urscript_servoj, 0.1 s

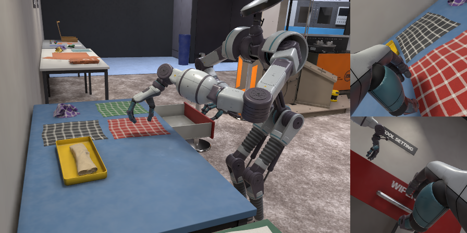R joints 37 71 -114 125 -102 -102 124, 236 -282 767, 85 7 -52, 52 5 85, 55, tips 21 20 153, 30 96 155, 6 96 154. L joints 90 37 -67 102 39 -79 56, 809 94 939, 3 2 -100, -100 5 -3, 56, tips 21 -20 153, 30 -96 155, 6 -96 154. Torso joints 452. Base. Camera 1196 1431 1433, -37 -87 -33, -93 38 4
servoj([0.6442, 1.2318, -1.9819, 2.1831, -1.7803, -1.7795, 2.1642]) # right
rq_move(136) # right
set_thumb([0.021, 0.020, 0.153]) # right
set_index([0.030, 0.096, 0.155]) # right
set_middle([0.006, 0.096, 0.154]) # right
servoj([1.5664, 0.6492, -1.1657, 1.7836, 0.6742, -1.3791, 0.9746]) # left
rq_move(136) # left
set_thumb([0.021, -0.020, 0.153]) # left
set_index([0.030, -0.096, 0.155]) # left
set_middle([0.006, -0.096, 0.154]) # left
set_torso([0.452])
set_base([0.000, 0.000, 0.0000])

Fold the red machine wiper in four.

servoj([0.6796, 1.3530, -2.0048, 2.2173, -1.8829, -1.6579, 2.2560]) # right
rq_move(135) # right
set_index([0.030, 0.096, 0.154]) # right
servoj([1.5638, 0.6493, -1.1663, 1.7833, 0.6712, -1.3767, 0.9754]) # left
rq_move(134) # left
set_base([0.000, 0.000, -0.0004])
